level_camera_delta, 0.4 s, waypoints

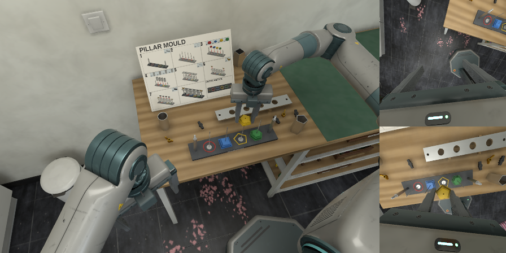R 171 734 516, 0 100 -1, 100 0 -7, 46. L -122 568 154, 0 100 0, 79 0 62, 128. Base. Camera 897, -4 83 55, 100 5 0

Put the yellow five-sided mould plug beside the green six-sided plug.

R501581500501499500490 L500500500 B500500500
